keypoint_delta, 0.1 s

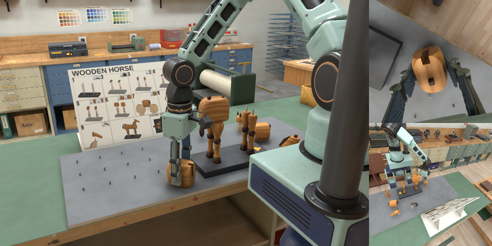R -16 435 735, 0 100 0, -38 0 -92, 57. Base. Camera 479, -1 37 93, 100 2 0

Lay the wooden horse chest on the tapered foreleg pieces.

R500477500501500489499500511 B500500500
